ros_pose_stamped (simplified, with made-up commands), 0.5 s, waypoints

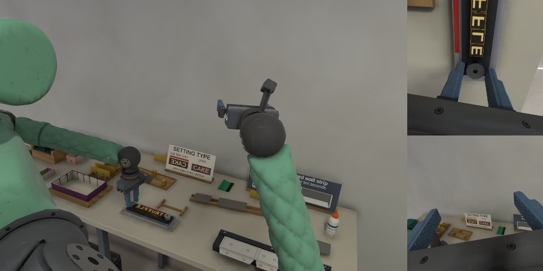R 618 -66 592, 64 77 -7, 76 -64 -5, 110. L 539 398 53, 0 0 -100, -98 -22 0, 32. Camera 24 -533 859, 63 65 -43, 73 -68 4
right_pose: {position: {x: 0.6184, y: -0.0665, z: 0.5922}, orientation: {x: -0.672, y: -0.293, z: -0.609, w: 0.305}}
right_gripper: {position: 0.1100}
left_pose: {position: {x: 0.5387, y: 0.3979, z: 0.0530}, orientation: {x: 0.781, y: -0.624, z: -0.001, w: 0.001}}
left_gripper: {position: 0.0322}

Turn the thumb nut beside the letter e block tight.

right_pose: {position: {x: 0.6183, y: -0.0663, z: 0.5922}, orientation: {x: -0.671, y: -0.292, z: -0.609, w: 0.305}}
left_pose: {position: {x: 0.5387, y: 0.3980, z: 0.0529}, orientation: {x: 0.839, y: -0.544, z: -0.001, w: 0.002}}
left_gripper: {position: 0.0002}
